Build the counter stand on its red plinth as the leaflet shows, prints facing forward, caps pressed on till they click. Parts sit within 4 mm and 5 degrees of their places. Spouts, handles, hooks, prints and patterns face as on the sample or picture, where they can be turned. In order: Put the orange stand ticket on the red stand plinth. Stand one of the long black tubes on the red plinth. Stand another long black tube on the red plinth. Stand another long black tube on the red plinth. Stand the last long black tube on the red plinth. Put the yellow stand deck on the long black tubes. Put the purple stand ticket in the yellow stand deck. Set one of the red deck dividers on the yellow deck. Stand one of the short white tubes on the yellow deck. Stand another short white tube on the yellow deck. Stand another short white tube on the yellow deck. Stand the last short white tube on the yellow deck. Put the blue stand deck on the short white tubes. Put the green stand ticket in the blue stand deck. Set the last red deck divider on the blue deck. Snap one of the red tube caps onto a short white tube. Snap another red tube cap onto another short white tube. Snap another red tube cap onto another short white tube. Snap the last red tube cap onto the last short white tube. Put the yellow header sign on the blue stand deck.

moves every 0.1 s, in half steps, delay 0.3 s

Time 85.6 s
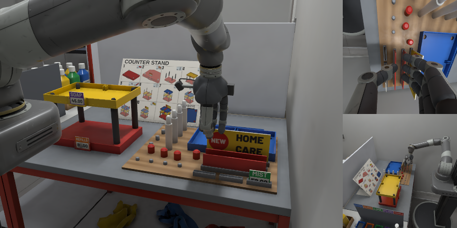C519 R531585461505598517533483593011t500482676i530516678m500516678r470516677e493491361

R526544492
R507524498
hold
hold
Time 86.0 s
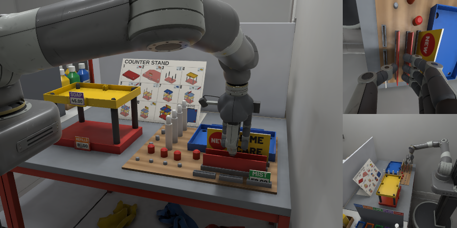C519 R543596456505598517533483593011t500482676i530516678m500516678r470516677e495499362

hold
hold
R499514502499498497500
R497528501
R497532501
